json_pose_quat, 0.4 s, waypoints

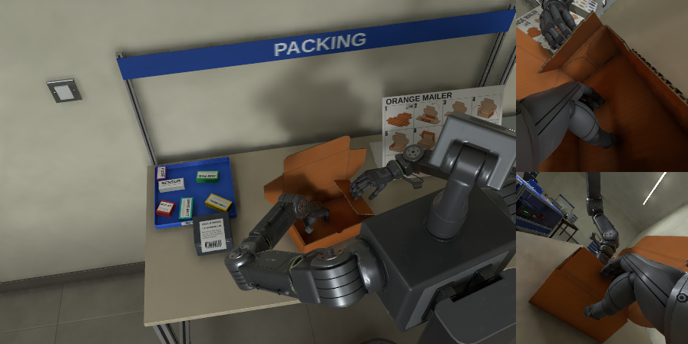R 449 -137 93, 3 53 -84, 4 84 54, 59, tips 13 3 105, 18 74 105, 3 76 105, -11 78 102, -23 78 91. L 463 23 14, 1 0 -100, -20 98 -1, 57, tips 12 -3 104, 18 -73 105, 4 -72 105, -11 -75 102, -23 -76 91. Base. Camera -295 492 1327, 61 -22 -76, -40 -92 -5
{"right": {"position": [0.449, -0.137, 0.093], "rotation": [0.008, 0.025, 0.960, 0.278], "gripper": 0.059, "thumb": [0.013, 0.003, 0.105], "index": [0.018, 0.074, 0.105], "middle": [0.003, 0.076, 0.105], "ring": [-0.011, 0.078, 0.102], "little": [-0.023, 0.078, 0.091]}, "left": {"position": [0.463, 0.023, 0.014], "rotation": [0.002, -0.103, 0.995, -0.002], "gripper": 0.057, "thumb": [0.012, -0.003, 0.104], "index": [0.018, -0.073, 0.105], "middle": [0.004, -0.072, 0.105], "ring": [-0.011, -0.075, 0.102], "little": [-0.023, -0.076, 0.091]}, "base": [0.000, 0.000, 0.000]}

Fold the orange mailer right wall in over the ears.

{"right": {"position": [0.451, -0.118, 0.051], "rotation": [0.003, 0.013, 0.987, 0.163], "gripper": 0.016, "thumb": [0.014, 0.024, 0.101], "index": [0.018, 0.062, 0.104], "middle": [0.003, 0.066, 0.105], "ring": [-0.011, 0.072, 0.102], "little": [-0.023, 0.074, 0.092]}, "left": {"position": [0.462, 0.024, 0.002], "rotation": [0.000, -0.102, 0.995, 0.001], "gripper": 0.056, "thumb": [0.012, -0.005, 0.105], "index": [0.018, -0.074, 0.106], "middle": [0.004, -0.073, 0.106], "little": [-0.023, -0.076, 0.092]}, "base": [0.000, 0.000, -0.001]}
